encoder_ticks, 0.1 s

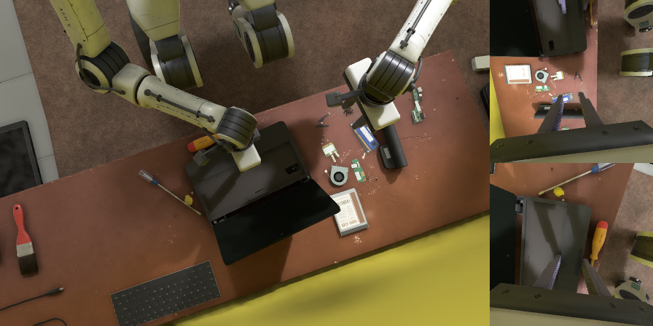R joints 31 5 -46 85 26 -103 130, 432 -49 451, 0 0 -100, -99 -11 0, 53. L joints 53 41 -61 101 64 -97 -33, 451 211 552, 0 0 -100, -99 -10 0, 39. Torso joints 97. Camera 610 -95 1523, -14 5 -99, 32 95 0
2397,2108,1528,3010,2340,879,3522,53,2653,2518,1349,3201,2776,942,1677,39,97

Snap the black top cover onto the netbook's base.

2392,2106,1525,2985,2336,899,3514,45,2654,2517,1349,3197,2777,942,1675,39,96
